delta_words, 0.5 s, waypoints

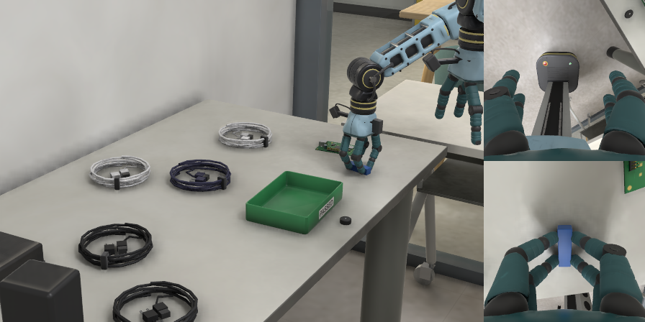R 281 725 1755, 0 100 0, 69 0 72, 12, tips 19 -14 130, 19 15 131, -19 14 131, -19 -14 131. L 389 460 1302, 0 100 0, -23 0 97, 112, tips 19 66 131, 19 -66 131, -19 -66 131, -19 66 131. Camera 743, 0 38 93, 100 -1 0

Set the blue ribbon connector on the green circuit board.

R left 3 up 29 away 29 tipaway 0 close 12t500511495i500481492m500482492r500518492 L right 0 tipaway 0
